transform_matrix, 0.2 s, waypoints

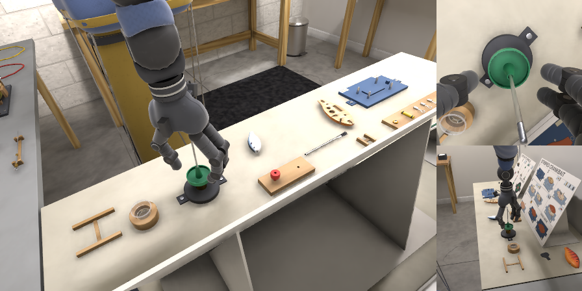R 656 -89 89, 3 6 -100, 77 63 6, 70, tips 0 -47 176, 15 45 178, -15 45 178. Base. Camera 1037 -197 484, -68 30 -66, 48 87 -10
matrix: -0.636 0.771 0.033 0.656 0.771 0.634 0.060 -0.089 0.026 0.063 -0.998 0.089; gripper: 0.070; thumb: 0.000 -0.047 0.176; index: 0.015 0.045 0.178; middle: -0.015 0.045 0.178
base: 0.000 0.000 0.000

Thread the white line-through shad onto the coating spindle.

matrix: -0.636 0.771 0.024 0.643 0.771 0.635 0.046 -0.073 0.020 0.048 -0.999 0.113; index: 0.015 0.046 0.178
